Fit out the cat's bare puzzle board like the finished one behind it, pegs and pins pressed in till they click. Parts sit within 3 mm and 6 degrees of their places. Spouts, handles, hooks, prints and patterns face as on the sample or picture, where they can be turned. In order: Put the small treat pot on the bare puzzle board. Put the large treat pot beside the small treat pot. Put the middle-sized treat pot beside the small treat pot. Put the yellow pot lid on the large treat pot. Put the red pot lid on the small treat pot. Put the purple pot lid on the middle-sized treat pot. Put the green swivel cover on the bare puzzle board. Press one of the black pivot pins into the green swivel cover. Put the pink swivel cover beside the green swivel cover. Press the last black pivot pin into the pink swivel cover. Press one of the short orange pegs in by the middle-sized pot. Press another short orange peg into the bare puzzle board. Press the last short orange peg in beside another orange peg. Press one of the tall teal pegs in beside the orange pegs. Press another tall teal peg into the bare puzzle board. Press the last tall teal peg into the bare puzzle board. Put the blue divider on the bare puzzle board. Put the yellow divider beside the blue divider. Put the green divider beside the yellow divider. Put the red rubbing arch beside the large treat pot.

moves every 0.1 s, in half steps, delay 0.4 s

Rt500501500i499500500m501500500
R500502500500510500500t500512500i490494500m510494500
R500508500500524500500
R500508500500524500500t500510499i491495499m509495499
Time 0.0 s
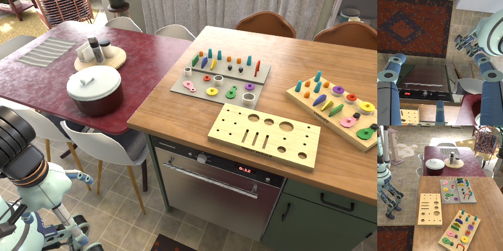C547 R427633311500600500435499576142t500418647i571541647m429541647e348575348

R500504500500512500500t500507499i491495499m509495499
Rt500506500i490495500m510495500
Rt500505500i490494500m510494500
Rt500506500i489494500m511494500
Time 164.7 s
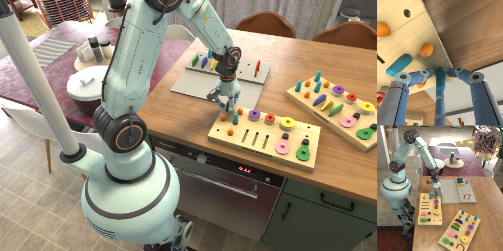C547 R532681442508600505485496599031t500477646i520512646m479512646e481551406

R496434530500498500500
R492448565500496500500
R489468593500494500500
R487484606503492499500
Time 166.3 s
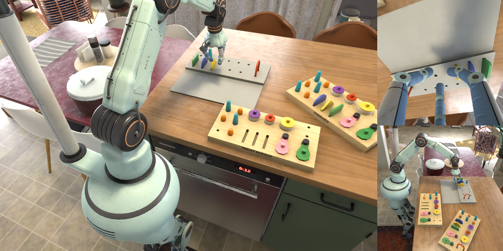C547 R524664505508599512464492593033t500475647i521512646m479512646e478563428

R489520602504492500500
R491536598504494500500
R493554572
R496566534
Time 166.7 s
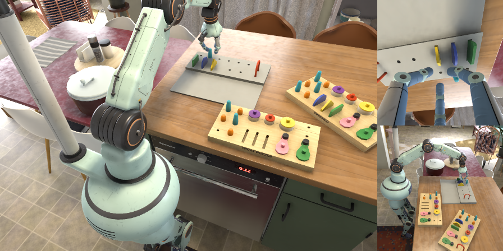C547 R521665529507599515455490589033t500475647i521512646m479512646e479577442

R501560507
R503544499
R502526501
R500512500
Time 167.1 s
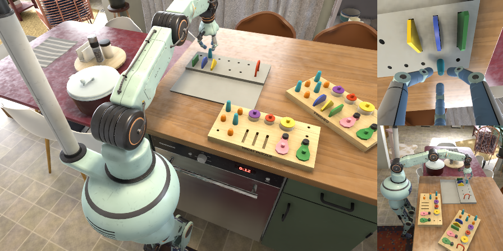C547 R519675547507598516452489587033t500475647i521512646m479512646e480602456

R500502500
hold
hold
Rt500505500i496498500m504498500
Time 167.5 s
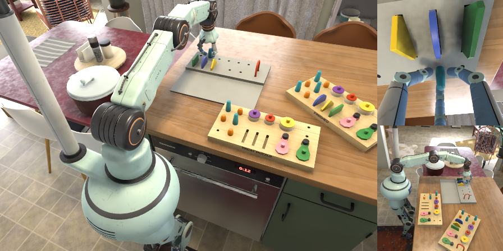C547 R519683547507598517452488587033t500475647i521512646m479512646e481606457

hold
Rt500505500i496498500m504498500
Rt500505500i496498500m504498500
Rt500501500i499499500m501499500
Rt500509496i488493494m512493494
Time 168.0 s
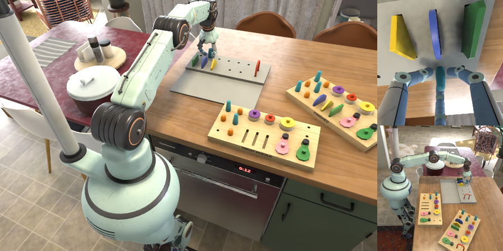C547 R519683547507598517452488587031t500477647i520512647m480512647e481606457

Rt500501500i498499500m502499500
Rt500508497i491495496m509495496
Rt500515492i482490489m517490489
Rt500517491i479488486m521488486
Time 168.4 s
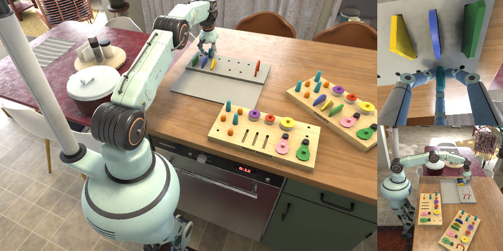C547 R519683547507598517452488587020t500483647i516509647m484509647e481606457

Rt500513493i483490489m517491489
R500496500t500511494i485491491m515492491
R500486500i486492492m514492492
R500472500t500511495
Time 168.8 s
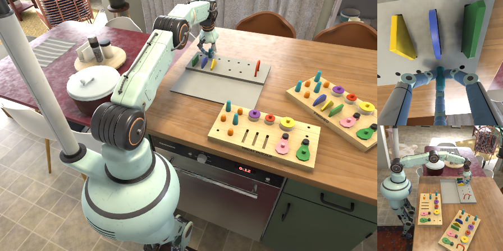C547 R519683547507598517452488587013t500486645i513507645m487507645e481606457

R499454493
R499436479t500510495m514493492
R499430457500504500500i487492492m513493493
R499440426500506500500i488493493m512494493
